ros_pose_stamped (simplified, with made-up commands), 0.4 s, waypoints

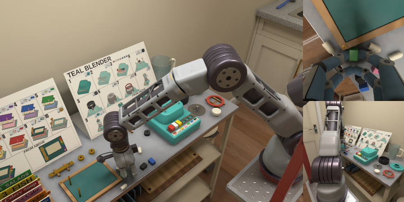R 682 464 19, -6 -14 -99, 91 -40 0, 12, tips 18 -13 146, 18 14 146, -18 5 143, -18 -6 143. Base. Camera 139 881 924, 56 -54 -63, -68 -73 2
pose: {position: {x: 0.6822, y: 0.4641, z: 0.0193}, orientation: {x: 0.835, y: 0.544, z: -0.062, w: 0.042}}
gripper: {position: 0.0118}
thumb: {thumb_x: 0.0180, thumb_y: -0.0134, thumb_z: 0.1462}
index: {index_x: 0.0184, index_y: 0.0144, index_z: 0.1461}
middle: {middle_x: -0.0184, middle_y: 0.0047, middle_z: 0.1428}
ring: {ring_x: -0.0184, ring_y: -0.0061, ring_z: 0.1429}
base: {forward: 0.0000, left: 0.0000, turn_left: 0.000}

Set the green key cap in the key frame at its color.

pose: {position: {x: 0.6823, y: 0.4585, z: 0.0363}, orientation: {x: 0.834, y: 0.546, z: -0.060, w: 0.044}}
gripper: {position: 0.0004}
thumb: {thumb_x: 0.0189, thumb_y: 0.0011, thumb_z: 0.1402}
index: {index_x: 0.0184, index_y: -0.0060, index_z: 0.1371}
middle: {middle_x: -0.0184, middle_y: -0.0057, middle_z: 0.1379}
ring: {ring_x: -0.0184, ring_y: 0.0043, ring_z: 0.1380}
base: {forward: 0.0004, left: 0.0000, turn_left: 0.000}
